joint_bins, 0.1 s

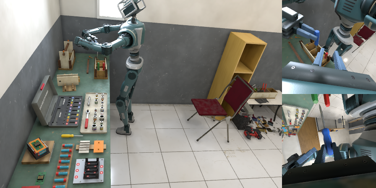R joints 75 2 -81 66 -35 84 90, 339 148 333, -79 53 -29, -54 -84 -5, 22. L joints 93 75 -95 101 150 -95 -96, 330 259 354, -47 -73 -50, -84 54 0, 31. Torso joints 493. Base. Camera -259 2077 1143, 5 -83 -56, -99 -13 11

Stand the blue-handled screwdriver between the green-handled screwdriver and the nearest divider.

122 128 131 130 122 124 133 1 128 128 128 128 128 128 128 73 129 128 128 128
